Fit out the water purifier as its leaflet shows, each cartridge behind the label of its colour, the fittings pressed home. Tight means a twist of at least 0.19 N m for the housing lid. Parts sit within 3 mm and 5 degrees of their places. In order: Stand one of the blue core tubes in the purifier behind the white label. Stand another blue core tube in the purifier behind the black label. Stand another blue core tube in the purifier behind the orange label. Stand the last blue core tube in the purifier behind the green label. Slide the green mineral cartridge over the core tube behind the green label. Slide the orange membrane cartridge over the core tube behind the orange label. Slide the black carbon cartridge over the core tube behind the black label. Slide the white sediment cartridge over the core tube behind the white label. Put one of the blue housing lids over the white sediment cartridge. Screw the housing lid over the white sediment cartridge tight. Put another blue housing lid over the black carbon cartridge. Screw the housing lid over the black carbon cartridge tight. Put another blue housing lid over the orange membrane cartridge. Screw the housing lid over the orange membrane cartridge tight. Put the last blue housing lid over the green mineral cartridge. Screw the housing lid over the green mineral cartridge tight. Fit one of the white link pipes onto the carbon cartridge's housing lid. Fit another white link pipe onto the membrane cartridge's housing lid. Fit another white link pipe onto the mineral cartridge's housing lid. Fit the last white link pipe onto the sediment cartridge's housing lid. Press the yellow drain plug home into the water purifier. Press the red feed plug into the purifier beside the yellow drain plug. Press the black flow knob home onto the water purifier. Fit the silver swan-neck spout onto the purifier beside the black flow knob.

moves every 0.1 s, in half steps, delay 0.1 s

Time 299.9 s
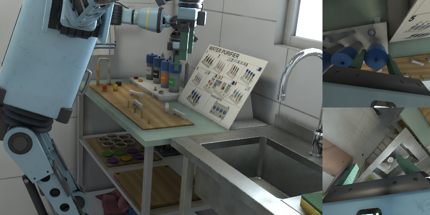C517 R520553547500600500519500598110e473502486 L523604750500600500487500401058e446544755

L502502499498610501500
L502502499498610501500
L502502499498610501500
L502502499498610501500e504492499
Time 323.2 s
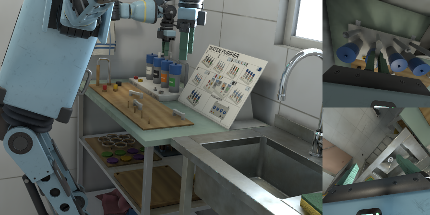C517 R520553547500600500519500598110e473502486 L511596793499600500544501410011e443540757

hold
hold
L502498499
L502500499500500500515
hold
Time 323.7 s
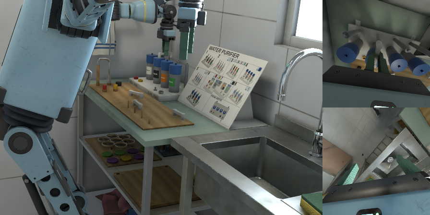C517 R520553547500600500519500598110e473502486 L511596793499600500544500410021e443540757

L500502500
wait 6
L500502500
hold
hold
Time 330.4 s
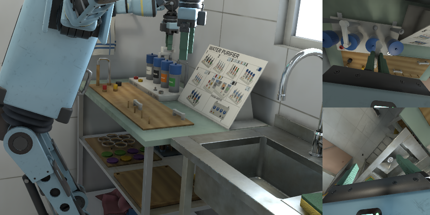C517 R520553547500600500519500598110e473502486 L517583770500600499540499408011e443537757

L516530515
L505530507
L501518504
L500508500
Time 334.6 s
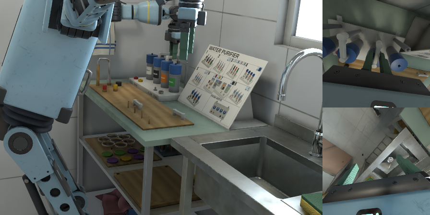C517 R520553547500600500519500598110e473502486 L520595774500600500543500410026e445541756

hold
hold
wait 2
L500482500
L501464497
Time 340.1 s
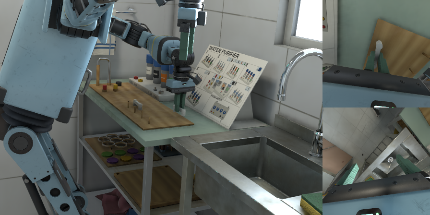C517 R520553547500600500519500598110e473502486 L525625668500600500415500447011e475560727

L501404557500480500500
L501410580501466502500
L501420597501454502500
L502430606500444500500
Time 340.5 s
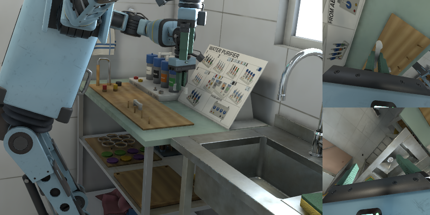C517 R520553547500600500519500598110e473502486 L526606684500600500430500428011e469551737

L505440613500436500500
L504448618500432500500e456466543
L504454618500430500500
L503458620500430500500
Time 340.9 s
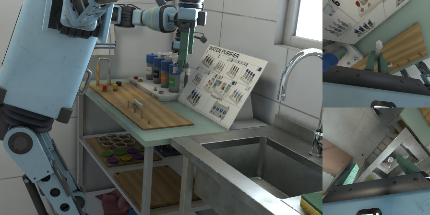C517 R520553547500600500519500598110e473502486 L528594709500600500474500403011e460544747

L503458620500432500500
L503460620500432500500
L503462620500436500500
L504468618500444500500
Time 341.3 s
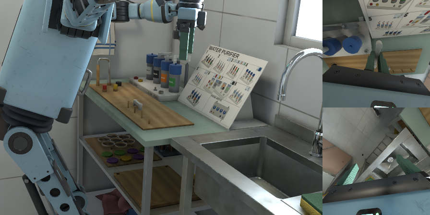C517 R520553547500600500519500598110e473502486 L529585736500600499524499403011e453540752

L504484600502462499500
L503502580503480501500
L502522548503492501500
L501532521
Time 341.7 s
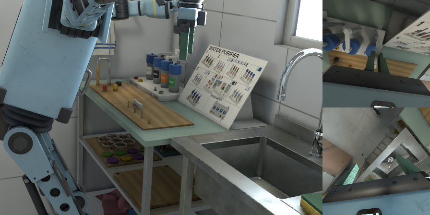C517 R520553547500600500519500598110e473502486 L530585753499600500543500410011e453539752

L499528504
L500516500
hold
hold
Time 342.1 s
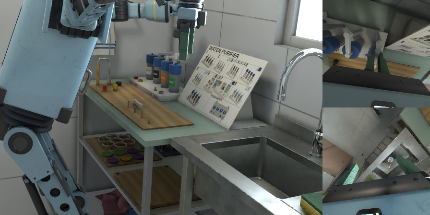C517 R520553547500600500519500598110e473502486 L530589754499600500543501410011e453540752

L500500500
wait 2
L500516500
L501528497
L501530497
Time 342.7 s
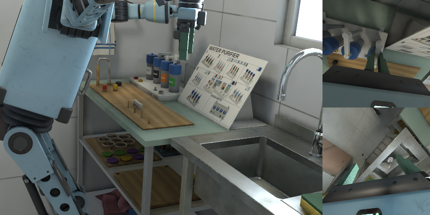C517 R520553547500600500519500598110e473502486 L530592754499600500543501410011e453541752

L502524499
L500518500
L500512500
hold
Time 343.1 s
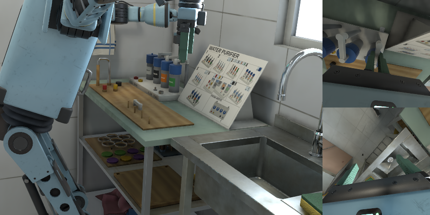C517 R520553547500600500519500598110e473502486 L530596754500600500543500410011e453543752

hold
hold
L500514500
L500520500
L500524500
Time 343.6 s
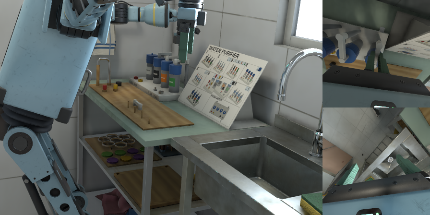C517 R520553547500600500519500598110e473502486 L530596754500600501543501410011e453543752

L500524500
L500526500
L500524500
L500518500
L500510500
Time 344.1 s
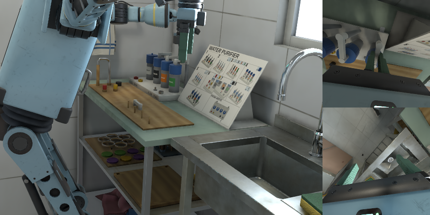C517 R520553547500600500519500598110e473502486 L530596754499600500543500410011e453543752

L500508500
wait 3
L500504500
L500500500
L500498500
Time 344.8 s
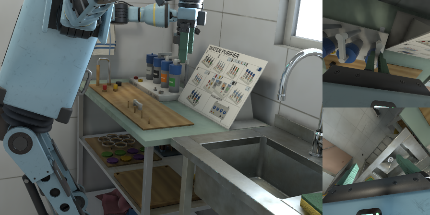C517 R520553547500600500519500598110e473502486 L530596754499600500543501410011e453543752

L500496500
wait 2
L500498500
L500502500500498500515
hold
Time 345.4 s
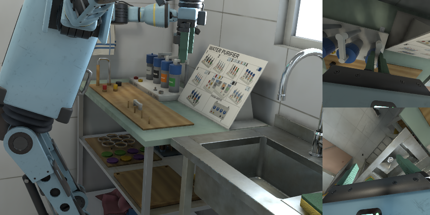C517 R520553547500600500519500598110e473502486 L530596754500600500543500410015e453543752

L500502500500500500500
hold
hold
hold
L500484500
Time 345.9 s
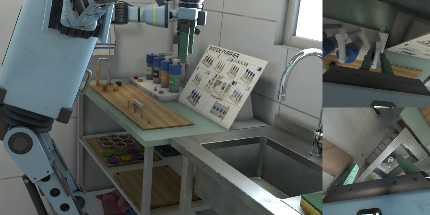C517 R520553547500600500519500598110e473502486 L530596754500600500543500410026e453543752

L499464498
L493444488500502500500
L484438472500508500503e486472509
L471446443500524500500
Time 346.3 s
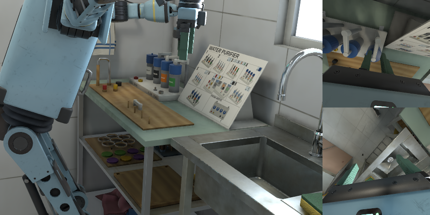C517 R520553547500600500519500598110e473502486 L528585751500600500541500409029e451539753

L456466414500544500500
L446488396500564500500
L443498389500576500500
L442508387499584503500
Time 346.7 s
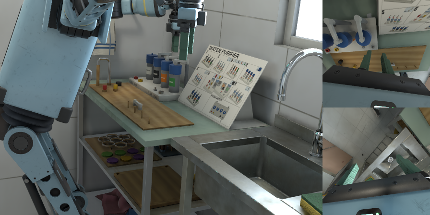C517 R520553547500600500519500598110e473502486 L517581730501600501498501400029e445538756

L442514387499588503500
L442518385499588503500
L443518384500588500500e515506495
L443520384500584500500e526506489
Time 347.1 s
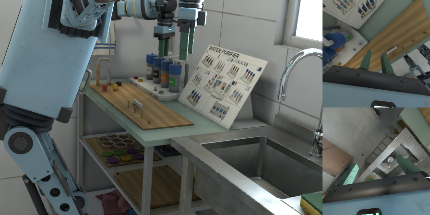C517 R520553547500600500519500598110e473502486 L504584706501600501438501422029e445540756

L443518389499578503500
L450516401499560503500
L459514417498540501500
L472510440498522501500
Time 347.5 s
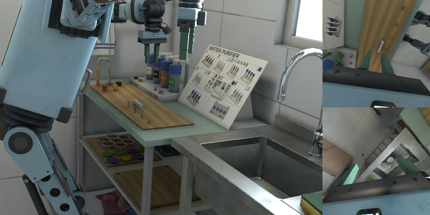C517 R520553547500600500519500598110e473502486 L493587685501600500410501457029e454542751

L480506463
L489504483
hold
hold
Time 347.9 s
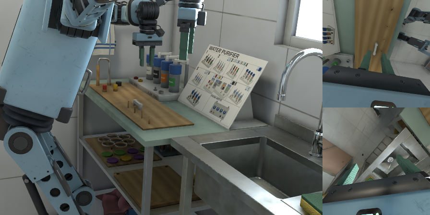C517 R520553547500600500519500598110e473502486 L490588680500600500408500460029e456543749

hold
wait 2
B499505500
B496513500
B494521500
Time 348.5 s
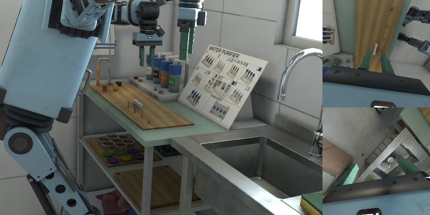C517 R520553548500600500519500598110e472502488 L490588681500600500408500460029e455543752

B492526500
B492527500
L500500500500502500500 B494523500
B496515500
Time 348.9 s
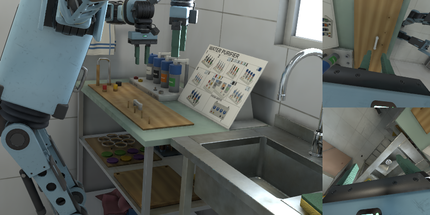C517 R513553559500600500519500598110e466502498 L483588692500600500408500460029e449543762

hold
hold
hold
hold
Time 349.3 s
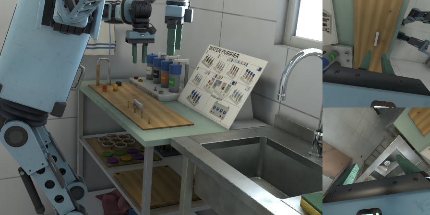C517 R512553560500600500519500598110e465502499 L482588693500600500408500461029e449543763

hold
hold
hold
hold
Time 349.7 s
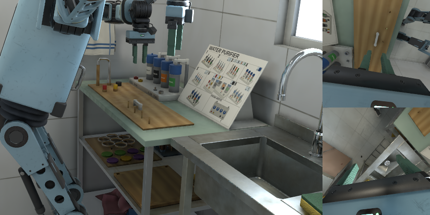C517 R512553560500600500519500598110e465502499 L482588693500600500408500461029e449543763

hold
hold
L500518500
L500542500
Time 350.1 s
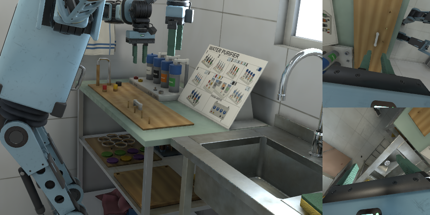C517 R512553560500600500519500598110e465502499 L482589693500600500408500461029e449544763

L501572502
L501596502
L500608500
L500606500
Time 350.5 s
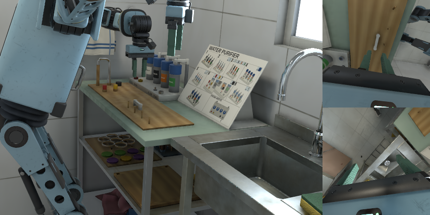C517 R512553560500600500519500598110e465502499 L482608693500600500408500461029e446554762

L500586500
L500558500500498500500
L502532499e501508496
L502518499
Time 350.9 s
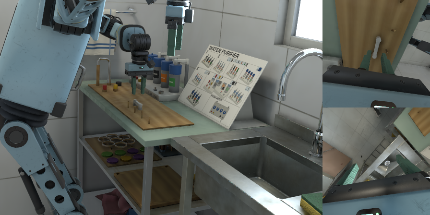C517 R512553560500600500519500598110e465502499 L482622693500600500408500460029e444560761

hold
hold
hold
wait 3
L500518500
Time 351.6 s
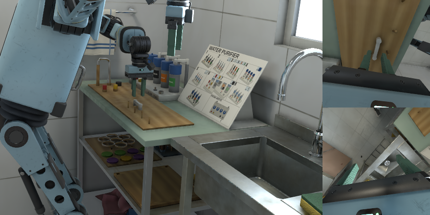C517 R512553560500600500519500598110e465502499 L482623693500600500408500460029e444560761

L499536498
L499544498
L500538500
L500526500
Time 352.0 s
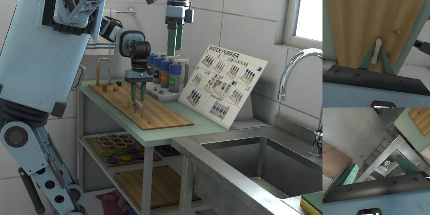C517 R512553560500600500519500598110e465502499 L482630693500600500408500460029e444564759

L500516500
hold
hold
L500500500502500499471
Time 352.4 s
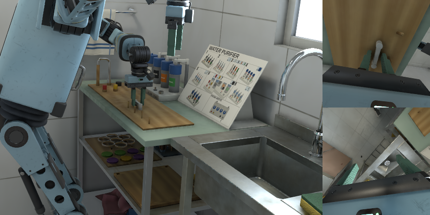C517 R512553560500600500519500598110e465502499 L482633693500600500408500460029e443565759

hold
hold
hold
hold
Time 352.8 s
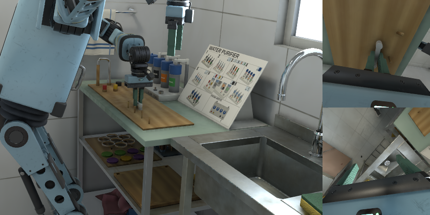C517 R512553560500600500519500598110e465502499 L482633693500600501408500460011e444565759

hold
L500480500
L499458504
L502432518500498500500
L505414538500494500500
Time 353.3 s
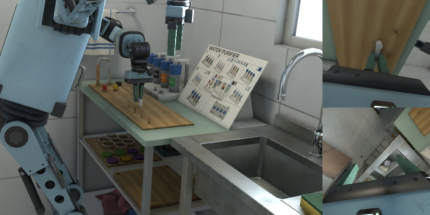C517 R512553560500600500519500598110e465502499 L482625695500600501408501460011e443561761

L509408565498486501500
L511416590498476501500e447438542
L513430606500464500500e438442539
L515440614500454500500
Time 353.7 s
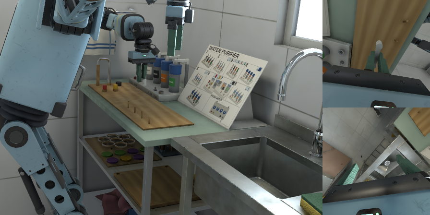C517 R512553560500600500519500598110e465502499 L485607713501600500417500444011e432548770

L517450619500448500500
L516456622500446500500
L517462624500444500500
L517466624500442500500
